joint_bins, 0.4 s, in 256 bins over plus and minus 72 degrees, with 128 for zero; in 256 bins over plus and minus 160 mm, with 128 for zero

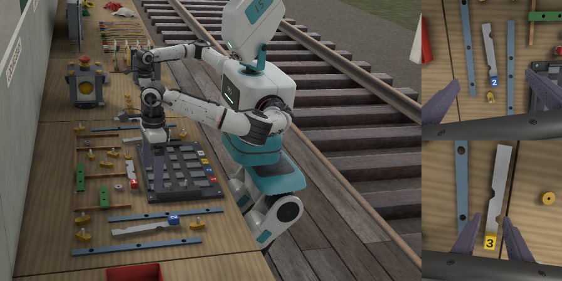R joints 105 81 -105 103 -88 90 -155, 401 -452 60, 0 0 -100, -6 -100 0, 42. L joints 115 53 -100 76 102 -104 28, 507 382 207, 0 0 -100, 8 -100 0, 128. Torso joints 281. Base. Camera 729 1620 953, -27 -85 -44, -96 27 7

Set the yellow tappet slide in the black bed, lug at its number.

127 124 128 121 129 127 125 84 128 128 128 128 128 128 128 255 128 128 128 128
